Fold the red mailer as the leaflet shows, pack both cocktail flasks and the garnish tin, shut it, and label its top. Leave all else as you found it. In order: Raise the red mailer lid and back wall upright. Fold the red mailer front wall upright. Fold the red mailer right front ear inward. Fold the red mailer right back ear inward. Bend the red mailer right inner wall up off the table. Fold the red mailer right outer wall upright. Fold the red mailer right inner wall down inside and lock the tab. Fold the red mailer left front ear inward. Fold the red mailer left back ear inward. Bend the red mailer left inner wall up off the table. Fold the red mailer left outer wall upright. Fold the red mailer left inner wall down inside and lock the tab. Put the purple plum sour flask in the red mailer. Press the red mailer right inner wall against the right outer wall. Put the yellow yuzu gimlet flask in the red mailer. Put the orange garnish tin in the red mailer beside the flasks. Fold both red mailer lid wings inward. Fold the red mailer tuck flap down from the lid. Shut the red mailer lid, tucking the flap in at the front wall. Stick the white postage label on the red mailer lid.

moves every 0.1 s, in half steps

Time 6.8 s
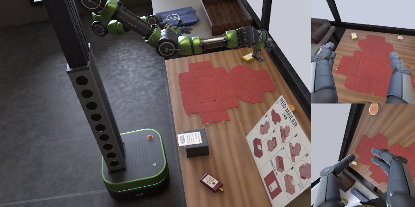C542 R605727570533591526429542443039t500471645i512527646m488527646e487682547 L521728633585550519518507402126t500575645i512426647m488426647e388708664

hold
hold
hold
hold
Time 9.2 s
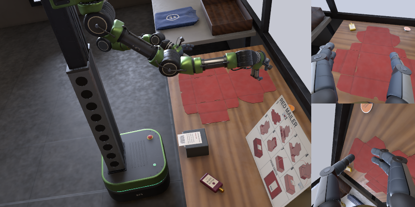C542 R604756569533591526429542444039t500471645i512527646m488527646e487708547 L521758632585550519518507402126t500575645i512426647m488426647e388735664

R498546501e503546501 L497548499e502550499
R498546501e503546501 L497546499e502550499
R497548499e503546501 L498548501e502550499
R497546499e503546501 L498546501e502550499
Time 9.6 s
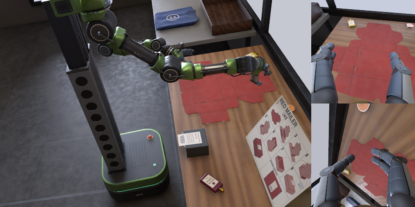C542 R604765569533591526429542444039t500471645i512527646m488527646e487717547 L521766632585550519518507402126t500575645i512426647m488426647e388743664

R497548499e503546501 L498548501e502550499
R497548502e503546501 L498548501e502550499
R497548502e503546501 L498550501e502550499
R497546502e503546501 L498548501e502550499
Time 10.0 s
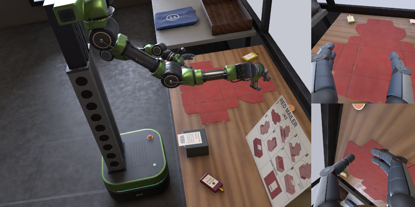C542 R604774569533591526429542444039t500471645i512527646m488527646e487726547 L521776632585550519518507402126t500575645i512426647m488426647e388752664

R498544501e503546501 L497546499e502550499
R497544499e503546501 L497546499e502550499
R497546499e503546501 L497548499e502550499
R497546499e503546501 L498548501e502550499
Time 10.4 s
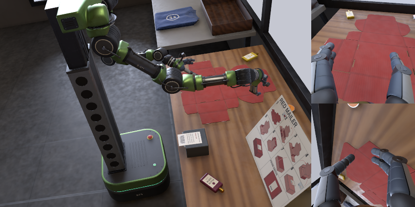C542 R604783569533591526429542444039t500471645i512527646m488527646e487735547 L521784632585550519518507402126t500575645i512426647m488426647e388761664

R498548501e503546501 L498548501e502550499
R498544501e503546501 L498544501e502550499
R498536501e503546501 L498536501e503550498
R498524501e503538501 L498524501e503540498
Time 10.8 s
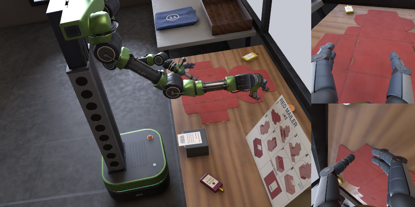C542 R604791569533591526429542444039t500471645i512527646m488527646e487743547 L521792632585550519518507402126t500575645i512426647m488426647e388770664

R497514499e503522501 L498514501e502524499
hold
hold
hold
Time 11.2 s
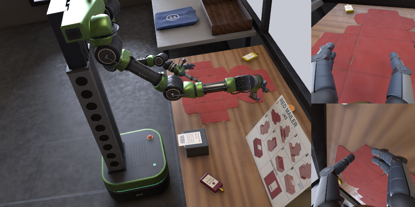C542 R604792569533591526429542444039t500471645i512527646m488527646e487746547 L521793632585550519518507402126t500575645i512426647m488426647e388773663

R501508497 L498532497
R501518495 L499562491500498500500
R501516495 L499572491
L501562495
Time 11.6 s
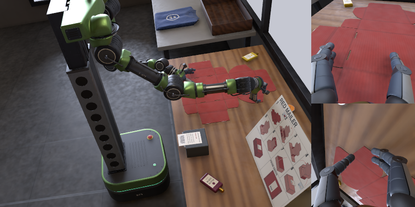C542 R605795568533591526429542444039t500471645i512527646m488527646e488746547 L521803631584550520519507402126t500575645i512426647m488426647e388773664

L499548498
L497536499
L496526500
hold
